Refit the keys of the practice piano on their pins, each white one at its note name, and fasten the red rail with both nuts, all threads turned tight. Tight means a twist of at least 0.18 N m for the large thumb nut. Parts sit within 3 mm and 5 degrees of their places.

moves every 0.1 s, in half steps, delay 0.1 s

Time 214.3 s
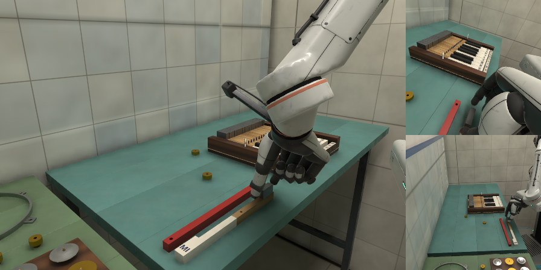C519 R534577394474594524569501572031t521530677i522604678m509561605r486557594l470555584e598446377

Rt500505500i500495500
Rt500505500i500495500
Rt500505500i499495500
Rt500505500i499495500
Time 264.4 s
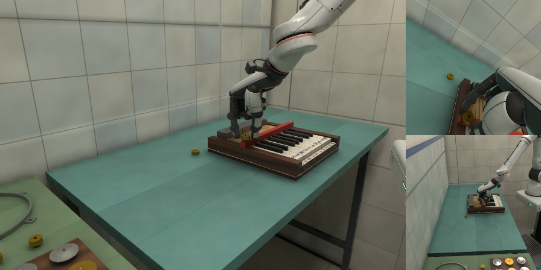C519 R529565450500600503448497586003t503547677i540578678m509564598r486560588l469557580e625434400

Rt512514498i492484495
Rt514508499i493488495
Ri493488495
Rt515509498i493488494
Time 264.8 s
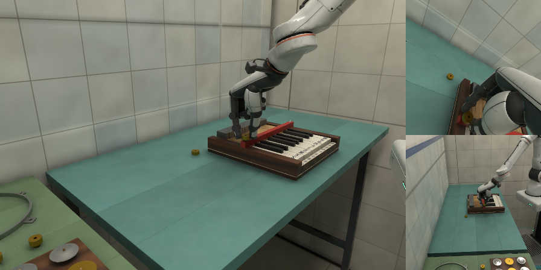C519 R529565450500600503448497586000t506550677i537576679m509564598r486560588l469557580e625434400

Rt514510497i493487494
Rt514512496i493487493
Rt514513496i494486494
Rt513515496i495485494
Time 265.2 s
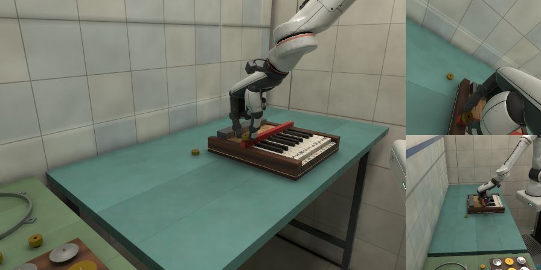C519 R529565450500600503448497586006t513545677i531581679m509564598r486560588l469557580e625434400

Rt511516495i497484494
hold
Rt502498500i499502500
Rt500495500i500505500
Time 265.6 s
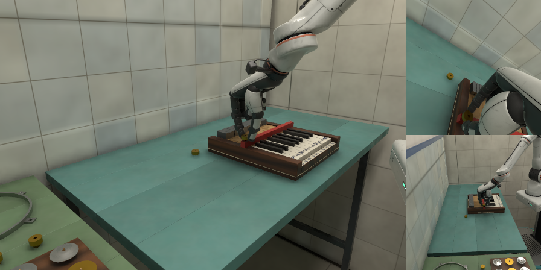C519 R530565450500600503448497586009t521543677i523582679m509564598r486560588l469557580e625434400

Rt498496500i502504500
Rt493499500i507501500
Rt486504500i512497500
Rt484508500i514493500
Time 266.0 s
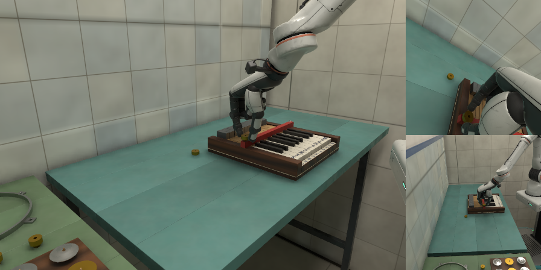C519 R529565450500600503448497586015t518538677i526586679m509564598r486560588l469557580e625434400

Rt490509499i510492499
Rt500510499i502490498
Rt509513499i495487497
R500502500t512514498i492485495
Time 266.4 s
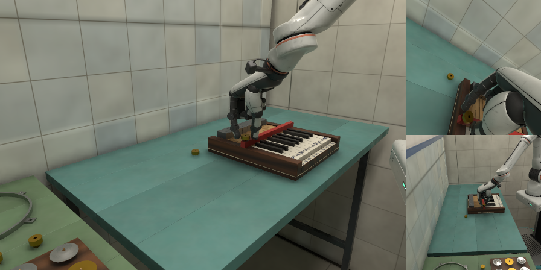C519 R529565450500600503448497586001t504548676i540577678m509564598r486560588l469557580e625434400

Rt513508499i493488496
hold
Rt514509498i494489495
Rt514510498i493489495
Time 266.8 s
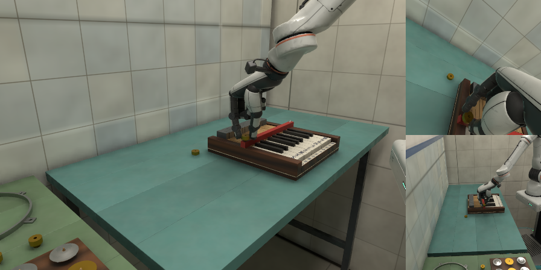C519 R529565450500600503448497586000t508549677i536576679m509564598r486560588l469557580e625434400

Rt515511497i493488494
Rt515513496i493487494
Rt514514496i494486494
Rt514516495
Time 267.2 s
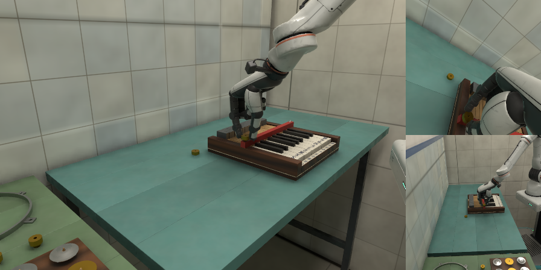C519 R529565450500600503448497586007t512544677i530580679m509564598r486560588l469557580e625434400

Ri498485494
Rt504500500i498501500
Rt502496500i500504500
Rt500496500i501504500
